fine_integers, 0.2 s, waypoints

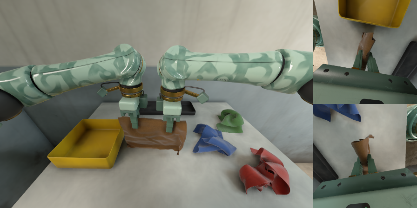R 502 -46 978, 1 0 -100, -100 9 -1, 15. L 518 75 981, 0 0 -100, 100 -8 0, 15. Base. Head 0 32. Camera 226 0 1243, 85 0 -52, 0 -100 0
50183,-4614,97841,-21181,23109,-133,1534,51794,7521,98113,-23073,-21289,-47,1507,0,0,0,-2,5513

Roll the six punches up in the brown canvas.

50076,-4622,98002,-21185,23038,-88,899,51731,7513,98119,-23089,-21220,-67,823,4,18,-3,-23,5509
